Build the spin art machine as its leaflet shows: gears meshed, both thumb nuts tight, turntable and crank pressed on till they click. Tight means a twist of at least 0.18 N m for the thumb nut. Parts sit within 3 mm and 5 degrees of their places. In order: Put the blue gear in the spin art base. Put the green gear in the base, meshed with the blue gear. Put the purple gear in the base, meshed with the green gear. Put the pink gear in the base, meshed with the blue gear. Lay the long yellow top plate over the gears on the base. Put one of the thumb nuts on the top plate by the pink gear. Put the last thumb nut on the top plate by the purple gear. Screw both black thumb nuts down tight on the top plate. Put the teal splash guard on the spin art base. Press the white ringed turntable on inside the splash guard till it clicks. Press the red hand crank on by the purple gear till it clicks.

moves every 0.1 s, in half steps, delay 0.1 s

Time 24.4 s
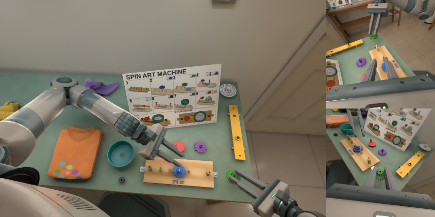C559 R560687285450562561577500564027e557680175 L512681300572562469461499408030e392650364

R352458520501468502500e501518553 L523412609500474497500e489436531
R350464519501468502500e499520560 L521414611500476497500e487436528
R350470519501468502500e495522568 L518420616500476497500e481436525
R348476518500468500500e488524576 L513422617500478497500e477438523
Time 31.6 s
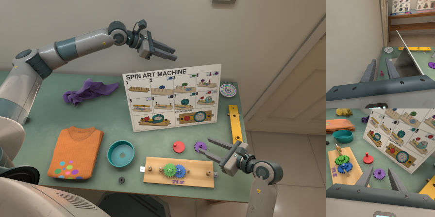C559 R538692317442560556569500572057e555687206 L509646409584553511513500401036e373621373

R489534509500500500488
R487536510e477514506
R488534507502500499489
R491528507
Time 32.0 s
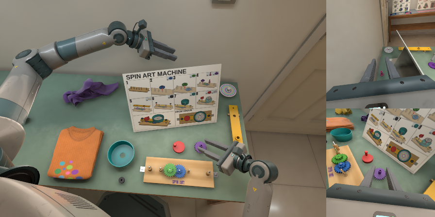C559 R537696319442560556569500572041e552689206 L509646409584553511513500401036e373621373

R492522506
R495514504
hold
hold
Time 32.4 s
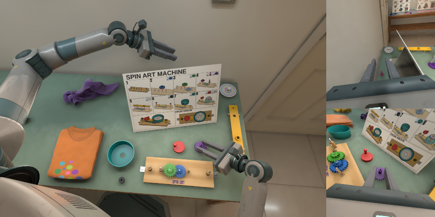C559 R535701320442559556569500572030e550690206 L509646409584553511513500401036e373621373

R499498498500500500470
hold
hold
hold
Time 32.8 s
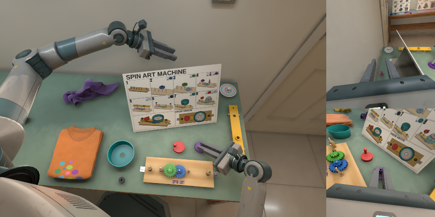C559 R535701320442559556569500572011e550690206 L509646409584553511513500401036e373621373

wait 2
R500488497 L502508499
R499476498 L504522502500498500500
R492450493500496500500 L507546505
R481430489500490500500 L509568508500496500503
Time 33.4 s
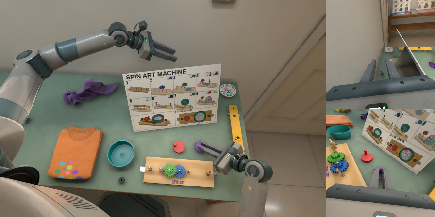C559 R535699320442559556569500572011e550690207 L510648410584553511513500401036e373622373

R456416474500480500500e528484526 L510584510500494500500
R428414460500474500500e521486527 L513590510e518540491
R405422448500468500500e510492523 L515592509500494500500
R390434439500466500500e505496519 L515590509502492499500
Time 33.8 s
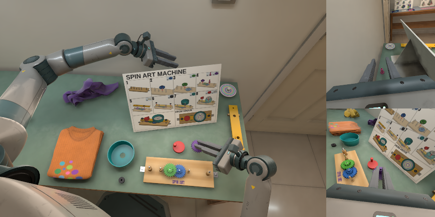C559 R528686316437560550562499579011e554688209 L512662411583554513516499401039e375628372

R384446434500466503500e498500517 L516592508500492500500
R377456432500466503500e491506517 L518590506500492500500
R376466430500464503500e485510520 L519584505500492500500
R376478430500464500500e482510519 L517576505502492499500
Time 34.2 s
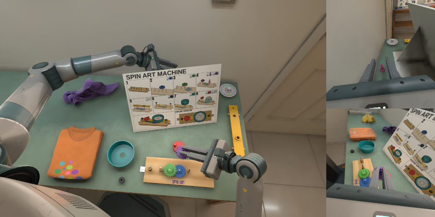C559 R509678306429560538547499588011e554687212 L514677413583553516520499402039e379635370

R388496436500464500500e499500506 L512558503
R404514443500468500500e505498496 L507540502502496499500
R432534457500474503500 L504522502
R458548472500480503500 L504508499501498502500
